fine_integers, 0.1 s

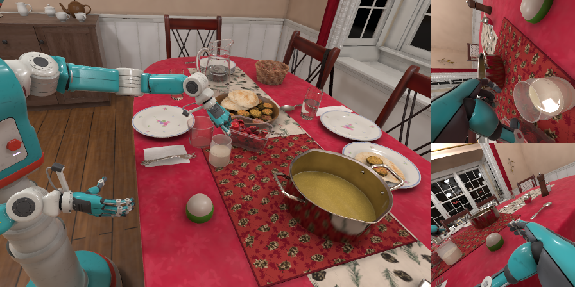R 357 76 878, 17 97 -18, 99 -17 0, 63, tips 10 -19 75, 14 80 75, 3 81 77, -8 81 74, -19 78 60. L 446 411 880, 18 39 -90, -91 42 0, 29, tips 10 -4 72, 10 -58 73, 4 -29 49, -6 -27 43, -15 -25 39. Camera 704 -182 1298, -35 73 -58, 88 47 7
35696,7637,87759,-14757,-12422,-12310,6340,1013,-1884,7534,1357,8007,7511,252,8121,7653,-831,8130,7399,-1917,7846,5978,44594,41142,88030,-14750,23231,3358,2934,1007,-403,7248,1038,-5766,7279,383,-2888,4856,-649,-2695,4332,-1454,-2541,3922

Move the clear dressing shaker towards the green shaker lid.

35700,7636,87753,-14759,-12422,-12308,6340,1016,-1900,7525,1352,8086,7503,248,8141,7609,-837,8204,7350,-1918,7870,6005,44168,40333,87856,-17949,22332,3347,2955,1000,-386,7249,1040,-5780,7280,385,-2894,4841,-650,-2698,4345,-1439,-2542,3866
